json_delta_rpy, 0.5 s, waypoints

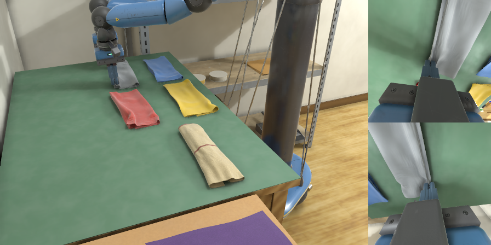R 575 -250 823, -5 1 -100, 100 -8 -5, 3. L 594 -61 824, -5 0 -100, -100 7 5, 2. Base. Camera 763 1102 1312, -30 -81 -50, -93 36 -2

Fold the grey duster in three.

{"right": {"position": {"x": 3.9, "y": -0.2, "z": -1.7}, "rotation": {"roll": -0.4, "pitch": -1.0, "yaw": 0.5}, "grip": 0.19}, "left": {"position": {"x": 4.0, "y": 0.5, "z": -1.8}, "rotation": {"roll": 0.3, "pitch": -0.7, "yaw": 0.0}, "grip": 0.19}}
